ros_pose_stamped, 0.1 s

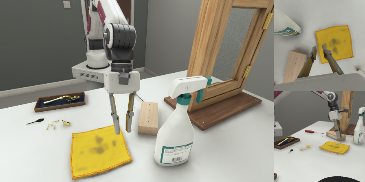R 470 -569 924, 13 -29 -95, -76 -64 9, 25. Camera 626 -905 1265, -28 83 -49, 94 33 3
pose: {position: {x: 0.4702, y: -0.5686, z: 0.9245}, orientation: {x: 0.897, y: -0.411, z: 0.123, w: 0.104}}
gripper: {position: 0.0250}

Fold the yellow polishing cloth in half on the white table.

pose: {position: {x: 0.4715, y: -0.5698, z: 0.9135}, orientation: {x: 0.899, y: -0.407, z: 0.123, w: 0.104}}
